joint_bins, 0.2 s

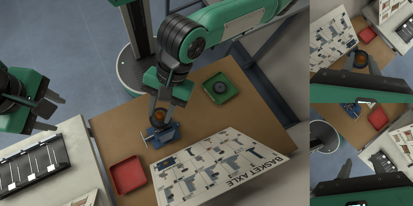R joints 128 51 -114 94 -67 96 -23, 584 -337 452, -1 -1 -100, 88 -47 0, 55. L joints 88 13 -74 89 -109 77 30, 655 -105 376, 38 -39 -84, -71 -70 0, 37. Torso joints 626. Base. Camera 757 -125 812, -30 4 -95, 34 94 -7

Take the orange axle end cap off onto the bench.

128 128 128 128 128 128 128 127 128 128 128 129 127 129 131 18 128 128 128 128
